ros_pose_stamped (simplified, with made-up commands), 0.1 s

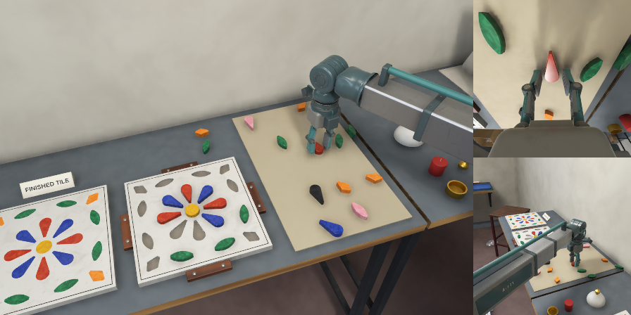R 695 231 28, 0 0 -100, -8 -100 0, 38. Base. Camera 69 776 780, 65 -30 -70, -46 -89 -4
pose: {position: {x: 0.6951, y: 0.2313, z: 0.0277}, orientation: {x: -0.999, y: 0.039, z: 0.002, w: 0.000}}
gripper: {position: 0.0380}
base: {forward: 0.0000, left: 0.0000, turn_left: 0.000}

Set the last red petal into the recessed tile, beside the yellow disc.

pose: {position: {x: 0.6951, y: 0.2314, z: 0.0279}, orientation: {x: -0.999, y: 0.039, z: 0.001, w: 0.000}}
gripper: {position: 0.0170}
